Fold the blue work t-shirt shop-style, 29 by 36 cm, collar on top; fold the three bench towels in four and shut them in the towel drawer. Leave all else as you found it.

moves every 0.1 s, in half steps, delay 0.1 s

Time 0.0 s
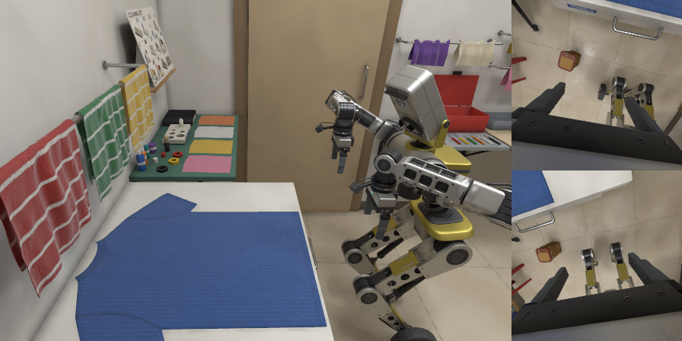C528 R581646532500600500502500600110e591603602 L592654448500600500501500600110e650608407

hold
B503500500
B511500500
B522500500
B534500500
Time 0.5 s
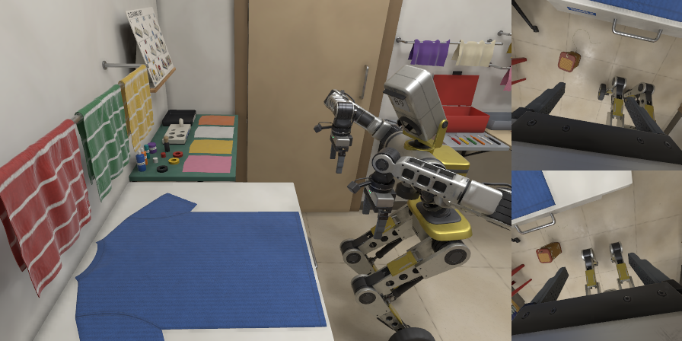C528 R578646532500600500502500600110e589603602 L589654448500600500501500600110e648608407

B544500500
B552500501
B558500501
B562500500
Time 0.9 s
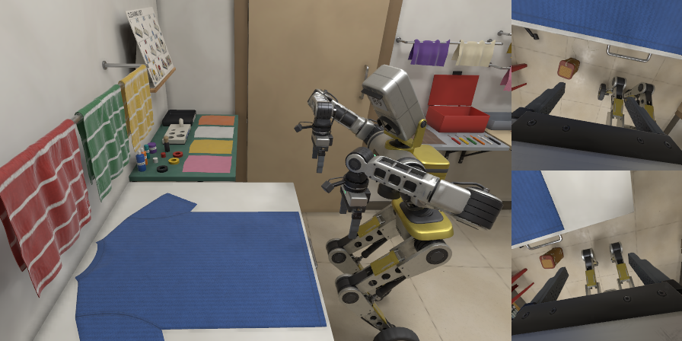C528 R558646532500600500502500600110e571603602 L569654448500600500501500600110e630608407

B565500500
B566500501
B565500501
B562500500
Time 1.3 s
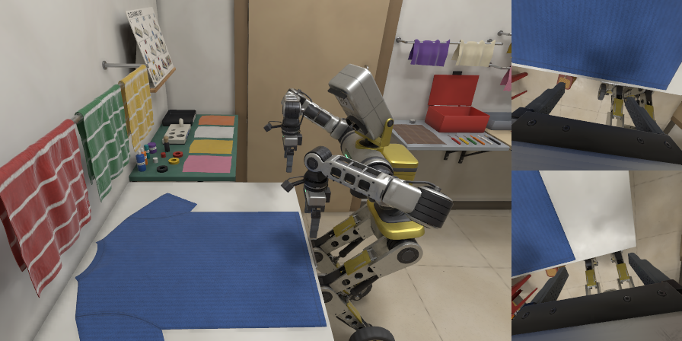C528 R530646532500600500502500600110e543603603 L540654449500600500501500600110e602608407

B557500500
B550500500
B541500501
B531500501
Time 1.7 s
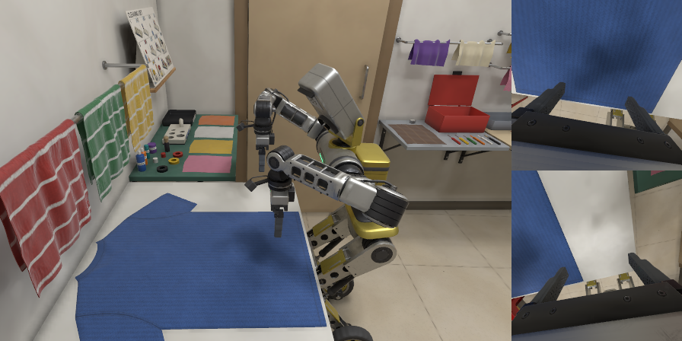C528 R506646532500600500502500600110e518603603 L516654449500600500501500600110e577608408

B521500500
B510500500
B503500507
B499500522
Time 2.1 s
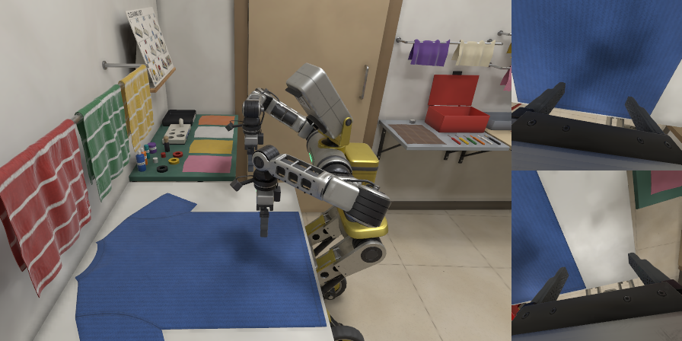C528 R498646532500600500501500600110e508603603 L509654449500600500501500600110e567608408

L501500498 B499500536
B500500539
B501500529
hold
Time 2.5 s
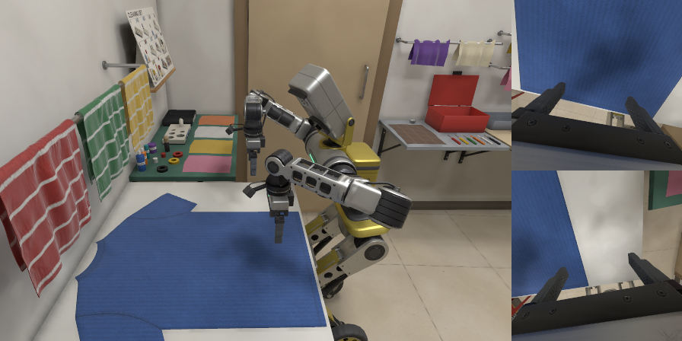C528 R499646523500600500491500600110e501603594 L519654441500600500490500600110e581609407

L499500502 B501500502
B500500501
B500500504
B500500505
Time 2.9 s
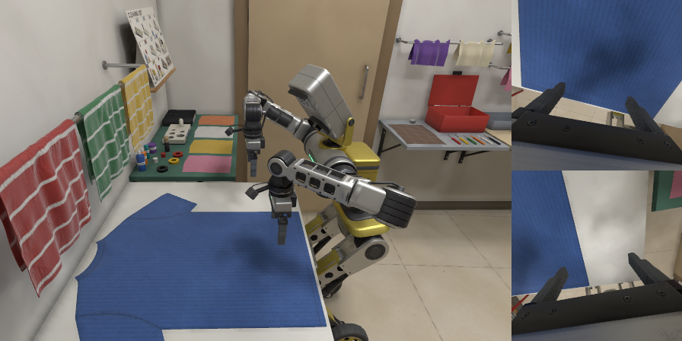C528 R499646523500600500490500600110e500603594 L519654441500600500490500599110e582608407

B500500507
B500500509
B500500510
B500500511
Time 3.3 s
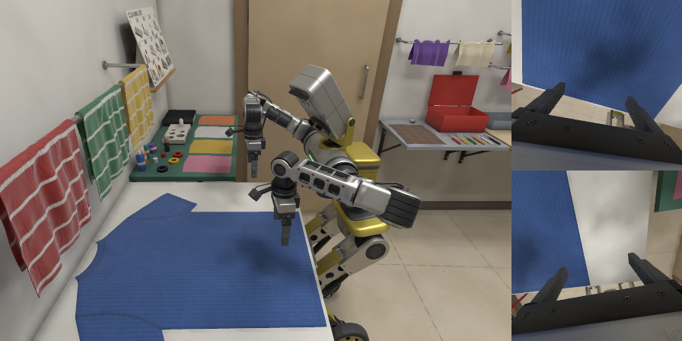C528 R499646520500600500487500599110e499603591 L522654439500600500487500599110e585608407

B500500512
B500500513
B500500514
B500500515
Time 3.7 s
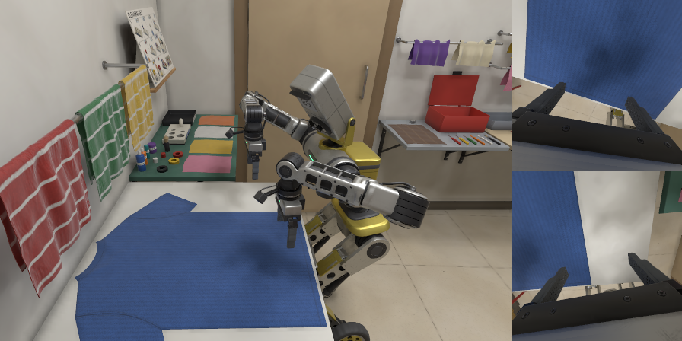C528 R500646517500600500484500599110e497603589 L525654437500600500484500599110e589608407

B500500516
B500500517
B500500517
B500500517
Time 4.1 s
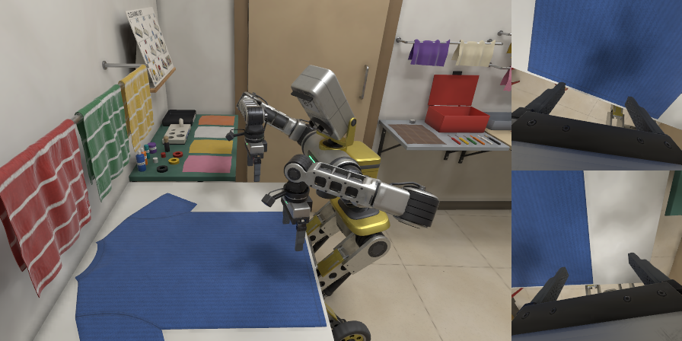C528 R500646513500600500479500598110e494603585 L529654434500600500479500598110e595608407

B500500517
B500500518
B500500518
B500500517
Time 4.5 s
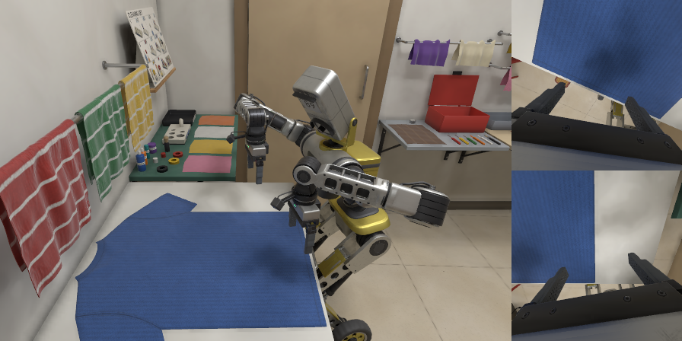C528 R501646509500600500474500597110e492603580 L535654431500600500473500596110e601609408

B500500517
B500500517
B500500516
B500500515
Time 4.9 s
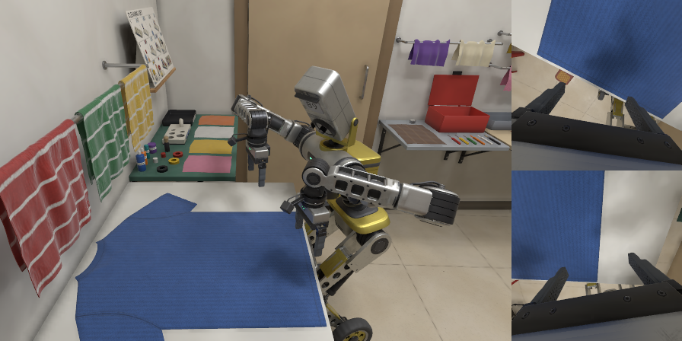C528 R503646505500600500469500595110e489603575 L540654429500600500469500595110e608609409

B500500515
B500500514
B500500513
B500500511
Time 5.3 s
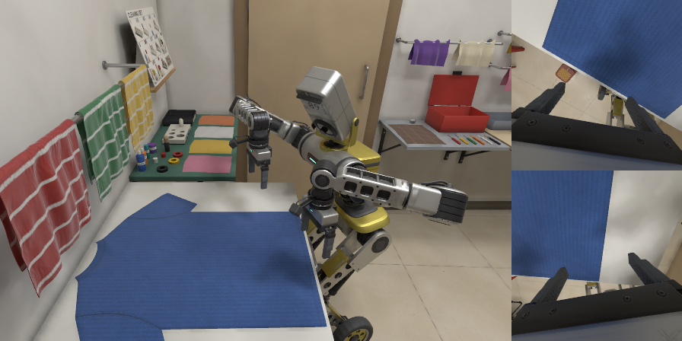C528 R504646501500600500465500594110e487603571 L544654427500600500464500593110e613609410

B500500510
B500500509
B500500508
B500500506
